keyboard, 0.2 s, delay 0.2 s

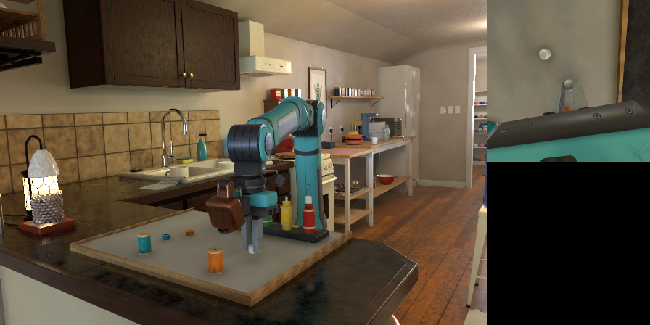R 8 287 875, 0 100 0, 80 0 -60, 16. Camera 337, 0 12 99, 100 4 0

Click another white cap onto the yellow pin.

> d20 r24 w38 x16
